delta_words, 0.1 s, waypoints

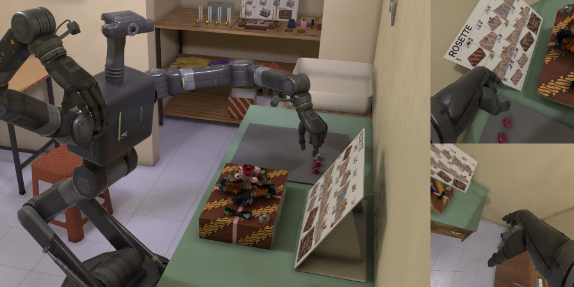R -290 495 1117, 0 100 0, 87 0 -49, 96, tips 15 -12 123, 21 106 124, 4 106 125, -13 107 122, -28 104 102. L 323 830 1606, 0 100 0, -53 0 85, 24, tips 14 -19 124, 15 -74 125, 6 -43 74, -10 -40 66, -21 -40 59. Base. Camera 977, 1 45 89, 100 -1 0

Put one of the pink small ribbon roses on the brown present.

R right 0 tipaway 0 L right 38 down 20 away 82 cw 1 close 1t500499500i500499500m500500500r500500500l500500500 B500500500
